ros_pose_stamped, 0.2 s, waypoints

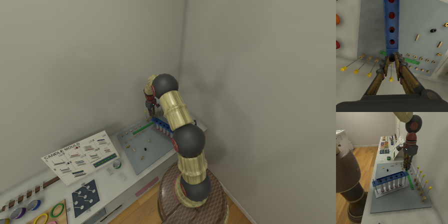R 668 -149 235, 0 0 -100, -33 95 0, 18. Base. Camera 43 143 1057, 52 -39 -76, -60 -80 0
pose: {position: {x: 0.6683, y: -0.1492, z: 0.2351}, orientation: {x: 0.165, y: -0.986, z: -0.001, w: 0.002}}
gripper: {position: 0.0181}
base: {forward: 0.0000, left: 0.0000, turn_left: 0.000}

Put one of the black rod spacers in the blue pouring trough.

pose: {position: {x: 0.6676, y: -0.1492, z: 0.2172}, orientation: {x: 0.165, y: -0.986, z: 0.002, w: 0.000}}
gripper: {position: 0.0135}
base: {forward: -0.0001, left: -0.0001, turn_left: 0.000}
